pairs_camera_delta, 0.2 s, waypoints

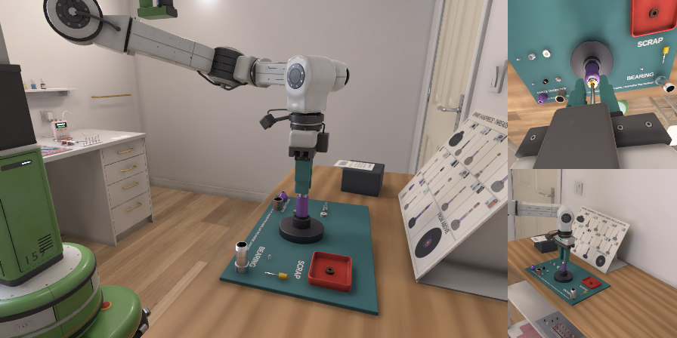R 106 35 626, 1 96 29, -32 28 -91, 24. Base. Camera 340, 0 -96 -29

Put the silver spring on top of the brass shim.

position x=+0 y=-8 z=-2 | base forward=+0 left=+0 turn_left=+0.0
